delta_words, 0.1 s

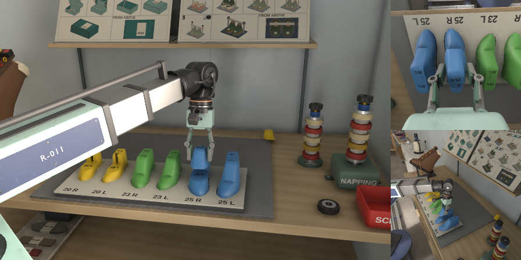R 2 428 887, -4 98 -18, -98 -1 17, 45. Base. Camera 532, -1 37 93, 100 2 0

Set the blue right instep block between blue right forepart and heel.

R down 2 close 11 B500500500
